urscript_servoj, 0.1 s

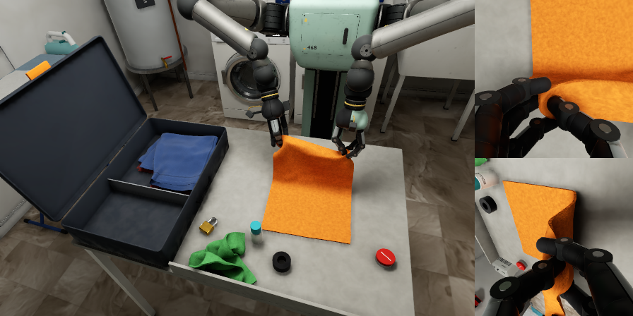R joints 123 40 -125 130 -42 -16 -18, 525 -85 165, 47 33 -82, -84 -10 -53, 0, tips 0 3 141, 23 -8 141, 0 19 150, -23 -7 143. L joints 123 30 -119 120 -65 1 -93, 520 128 165, 30 -1 -95, -2 -100 0, 2, tips 0 2 144, 23 -12 143, 0 -18 150, -23 2 145. Torso joints 686. Base. Camera 1267 105 853, -64 -31 -70, -34 93 -10
servoj([2.1454, 0.6966, -2.1858, 2.2631, -0.7260, -0.2735, -0.3145]) # right
rq_move(255) # right
set_thumb([0.000, 0.003, 0.141]) # right
set_index([0.023, -0.008, 0.141]) # right
set_middle([0.000, 0.019, 0.150]) # right
set_ring([-0.023, -0.007, 0.143]) # right
servoj([2.1450, 0.5177, -2.0692, 2.1025, -1.1359, 0.0162, -1.6299]) # left
rq_move(250) # left
set_thumb([0.000, 0.002, 0.144]) # left
set_index([0.023, -0.012, 0.143]) # left
set_middle([0.000, -0.018, 0.150]) # left
set_ring([-0.023, 0.002, 0.145]) # left
set_torso([0.686])
set_base([0.000, 0.000, 0.0000])

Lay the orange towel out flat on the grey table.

servoj([2.0959, 0.7268, -2.1715, 2.3049, -0.7310, -0.3211, -0.3278]) # right
set_thumb([0.000, 0.020, 0.129]) # right
set_index([0.023, -0.008, 0.140]) # right
set_middle([0.000, -0.007, 0.140]) # right
set_ring([-0.023, -0.011, 0.140]) # right
servoj([2.1320, 0.5071, -2.0933, 2.1298, -1.1213, 0.0166, -1.5940]) # left
rq_move(255) # left
set_thumb([0.000, -0.021, 0.130]) # left
set_middle([0.000, 0.008, 0.140]) # left
set_ring([-0.023, 0.010, 0.140]) # left
set_base([0.000, 0.000, 0.0006])
